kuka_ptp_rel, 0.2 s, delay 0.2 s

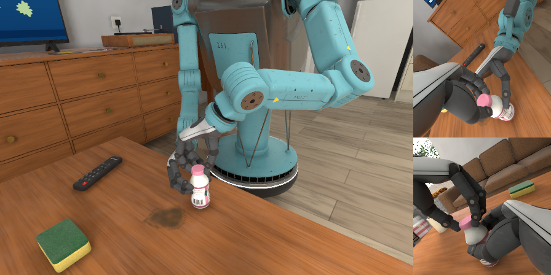R joints 40 -13 -38 58 -9 -2 85, 610 177 503, 19 92 -34, 98 -20 0, 36, tips 17 23 124, 20 75 126, 4 73 125. L joints 60 33 -35 87 71 -75 -49, 609 180 547, -1 1 -100, -27 96 1, 23, tips 10 -27 124, 24 -62 125, 6 -68 125. Torso joints 30. Camera 941 481 837, -69 -58 -43, -63 78 -3

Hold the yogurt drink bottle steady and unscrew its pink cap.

R: PTP_REL {A1 -0.01, A2 0.00, A3 -0.02, A4 0.05, A5 -0.01, A6 -0.03, A7 0.01}
R: GRIP(21.7)
R: SET_thumb({thumb_x -1.4, thumb_y -1.4, thumb_z -0.1})
R: SET_index({index_x 0.4, index_y -1.1, index_z -1.3})
R: SET_middle({middle_x -0.3, middle_y -0.8, middle_z -1.0})
L: PTP_REL {A1 -5.72, A2 -4.43, A3 2.86, A4 7.78, A5 -22.20, A6 -4.41, A7 27.70}
L: GRIP(7.4)
L: SET_thumb({thumb_x 2.4, thumb_y -0.6, thumb_z -0.7})
L: SET_middle({middle_x 0.5, middle_y 1.2, middle_z -0.9})
